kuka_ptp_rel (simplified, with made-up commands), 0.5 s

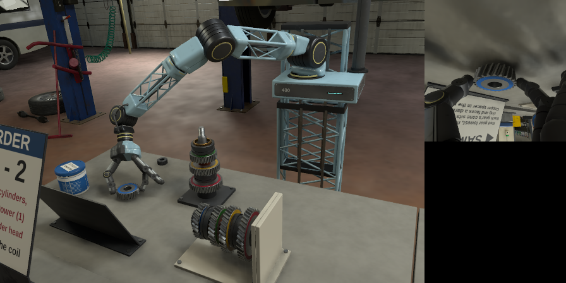R joints 24 73 -37 71 -94 -65 -34, 780 -485 952, 48 30 -82, -53 85 0, 86, tips 0 -56 176, 30 124 157, 0 53 178, -30 122 159. Torso joints 694. Base. Camera 1664 372 1628, -81 -44 -40, -45 89 -7

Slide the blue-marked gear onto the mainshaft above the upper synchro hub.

PTP_REL {A1 -0.03, A2 -0.12, A3 -0.04, A4 0.10, A5 -0.03, A6 -0.04, A7 0.01}
GRIP(62.9)
SET_thumb({thumb_x 0.0, thumb_y 30.9, thumb_z -5.4})
SET_index({index_x 0.0, index_y -8.3, index_z 6.7})
SET_middle({middle_x 0.0, middle_y -46.8, middle_z -13.1})
SET_ring({ring_x 0.0, ring_y -9.5, ring_z 7.8})
